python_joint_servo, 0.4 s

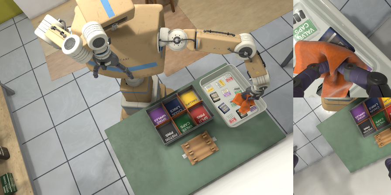R joints 154 -18 -124 51 69 108 -146, 255 44 618, 9 0 -100, 0 100 0, 126, tips 0 -74 146, 0 74 147. L joints 53 89 -119 65 -25 22 -21, 98 709 52, 0 0 -100, 20 98 0, 1, tips 0 -2 143, 0 -20 144. Torso joints 644. Base. Camera 658 330 1440, -36 -16 -92, -10 99 -13
right.servo_j([2.687, -0.311, -2.163, 0.888, 1.196, 1.888, -2.552])
right.gripper.move(0.126)
right.move_thumb(0.000, -0.074, 0.146)
right.move_index(0.000, 0.074, 0.147)
left.servo_j([0.918, 1.561, -2.083, 1.136, -0.436, 0.386, -0.367])
left.gripper.move(0.001)
left.move_thumb(0.000, -0.002, 0.143)
left.move_index(0.000, -0.020, 0.144)
torso.move(0.644)
base.move(0.000, 0.000, 0.000)

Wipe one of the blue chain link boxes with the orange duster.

right.servo_j([2.689, -0.310, -2.163, 0.891, 1.198, 1.887, -2.550])
left.servo_j([0.851, 1.615, -2.119, 1.209, -0.321, 0.366, -0.341])
left.gripper.move(0.000)
left.move_thumb(0.000, -0.026, 0.126)
left.move_index(0.000, 0.018, 0.123)
